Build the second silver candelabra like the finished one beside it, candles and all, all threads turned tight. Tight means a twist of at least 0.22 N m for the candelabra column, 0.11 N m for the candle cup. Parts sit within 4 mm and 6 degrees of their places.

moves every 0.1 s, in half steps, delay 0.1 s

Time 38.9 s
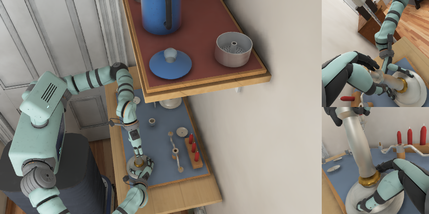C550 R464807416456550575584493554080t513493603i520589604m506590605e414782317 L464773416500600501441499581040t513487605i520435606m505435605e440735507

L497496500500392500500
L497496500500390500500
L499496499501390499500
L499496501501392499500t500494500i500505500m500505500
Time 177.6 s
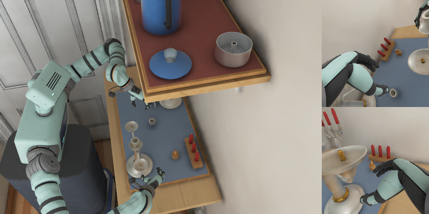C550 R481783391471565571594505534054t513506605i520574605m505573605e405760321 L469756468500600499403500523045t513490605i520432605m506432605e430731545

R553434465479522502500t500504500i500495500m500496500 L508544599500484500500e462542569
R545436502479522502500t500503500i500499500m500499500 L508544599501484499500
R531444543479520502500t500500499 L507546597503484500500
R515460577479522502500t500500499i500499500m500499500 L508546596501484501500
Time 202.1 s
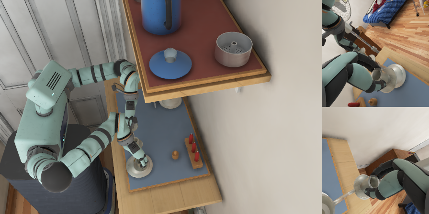C550 R469756394499600501549501413026t512521605i520559605m505559605e412694360 L458756443499600500518500598026t513479605i521441605m505440606e443751521

R497496503499512499500t500498500i500502500m500502500 L497496500501510499500t500502500i500498500m500499500
R496496502497458500500t500498500i500502500m500502500 L494498500503456500500t500503500i500498500m500498500e496504518
R496496499500418500500t500496500i500504500m500504500 L496498502501418499500t500506500i500495500m500495500
R496496499500420500500m500504500 L497496500500420500500i500497500m500495499
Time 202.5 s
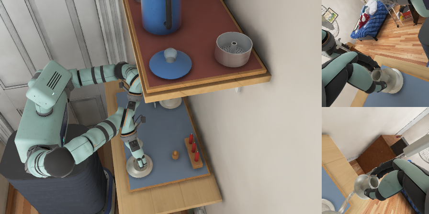C550 R469756394499600500554500416030t512519604i520562605m505562605e411697353 L458756443499600500511500599031t513481605i521438605m505438606e442750524

R499496499499436499500t500496500i500501500 L497496500500436500500m500498499
R500498500500444500500m500501500 L499498501499444499500i499500500
R499498501500446500500 L499498501499446499500m500501500
R496498502500448500500t501499500i499500500 L497496503500446500500e494470506
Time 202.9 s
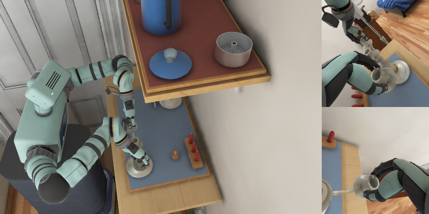C550 R469756394500600499588500452037t512515604i520564605m505565605e408707340 L458756443500600500462500593038t513486604i520436605m505434605e440744530

R497496500500448500500 L496496502500446500500
R497496500500446500500i500501500 L497496500500446500500
R497498500501446501500 L497496500500446500500
R497498500501446501500 L497498500500446500500
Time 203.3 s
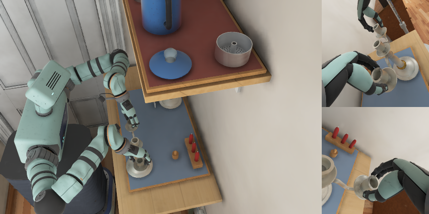C550 R469756394500600499600500491038t513514604i520564605m505565605e403714332 L458756443500600500428500569038t513486604i520436605m505435605e439734529

R497496500501446499500 L499498501500446500500
R499496501501446499500 L496496502500446500500
R499496501500446500500 L496496502500446500500
R497496503500446500500 L499496501499446499500
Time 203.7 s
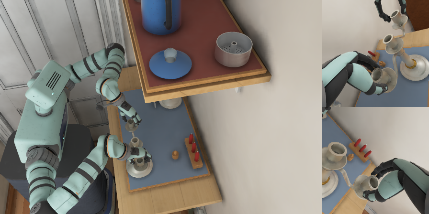C550 R469756393500600500595500532038t513514604i520565605m505565605e400720328 L457756442500600500406500534038t513486604i520436605m505435605e435720524

R499498501500446500500 L499496501499446499500e486456462
R499498501500446500500e503504500 L496496502500446500500
R499498501499446499500t500503500i500497500m500497500 L496496502500446500500t500497500i500503500m500503500
R496496502499446499500t500505500i500495500m500495500 L497496503500446500500t500495500i500505500m500505500
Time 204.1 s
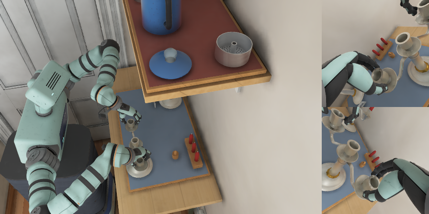C550 R469756393500600500574500568038t513514604i520565605m505565605e400721327 L457756442500600500400500492038t513486604i520436605m505435605e431709515

R496496502500446500500i500495500m500495500 L499496501500448500500t500495500i500505500m500505500
R497496503500446500500t500504500i500495500m500495500 L497496500500448500500t500495500i500505500m500505500
R499498501500450500500t500504500i500495500m500499500 L496496502500450500500t500496500i500505500m500505500
R497498503500470500500t500501500i500498500m500499500 L497496503500470500500t500499500i500501500m500501500
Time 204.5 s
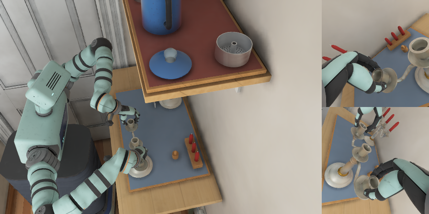C550 R469756393500600500540500592028t513519604i520559605m505560606e404723328 L457756442500600500412500453027t513481605i520441606m505441605e424700503

R497496503499500499500t500503499m500498499 L497496503499500499500t501496499i500502499m500501499
R497498503497546500500t500507498i499497499m500495498 L496498502500546500500t501491498i499504499m500503499e534538543
R496498502499586501500t500510498i499495499m500494498 L496498502500586500500t501489497i499505498m500504498
R496496502500602500500 L497498503499604499500t501491498i499506499
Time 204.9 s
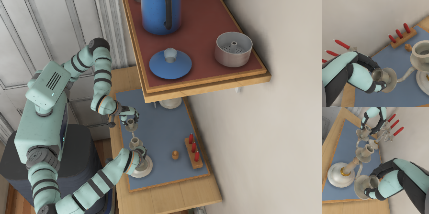C550 R469756393499600500555501584025t513521604i520559605m505559605e401722327 L457756442499600500405499468025t513479604i520441605m505441605e429706512

R497496503500606497500t501509498i499494498m500494498 L497498503500608500500t501491498i499508498m500506498
R497496503499608499500 L497496503500608500500e542624575
R496496502500610500500i499495499e526456536 L497496503500608500500
R497496503500610497500 L497498503500608500500
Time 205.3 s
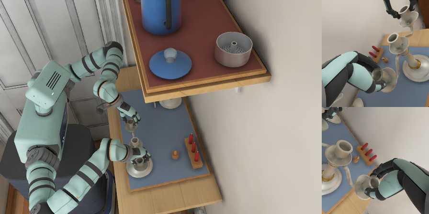C550 R469756394499600500598501518024t513521604i520558605m505559605e402716331 L457756442500600500412499548025t513479604i520441605m506442605e438731528

R496496502499608499500 L497498503500610500500
R496496502497608500500e542426587 L497496503500608500500e517586488
R496496502497608500500t501507499i500496499m500496499 L497496503500608500500t500493499i500506499m500504499
R496496502497608500500t500502500i500499500m500499500 L496498502500610500500t500498500i500502500m500501500
